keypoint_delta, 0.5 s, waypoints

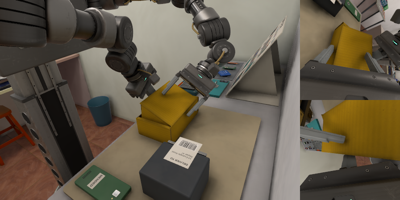R -17 308 582, 37 86 35, -47 50 -73, 0. L 56 305 523, -74 58 -34, -67 -56 48, 96. Base. Camera 404, -5 48 88, 99 11 0

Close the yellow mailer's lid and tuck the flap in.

R500500499501499500501499500 L492500505509517497509498495 B500500500
